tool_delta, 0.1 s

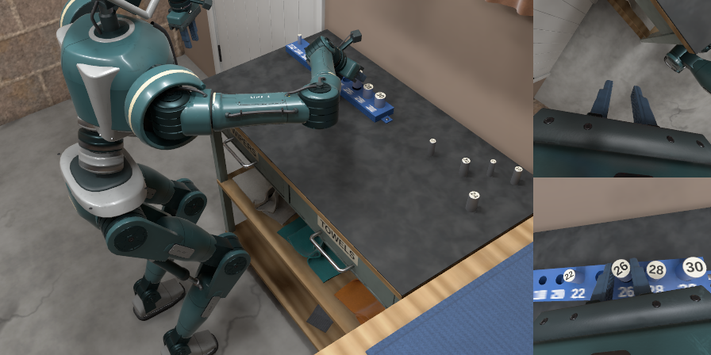R 197 1018 1411, 54 71 46, 64 0 -77, 25. L -295 1019 1635, 8 100 5, -45 8 -89, 30. Base. Camera 1884, -4 71 71, 100 6 0

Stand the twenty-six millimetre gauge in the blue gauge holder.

R499500500500500500475 L500500500 B500500500
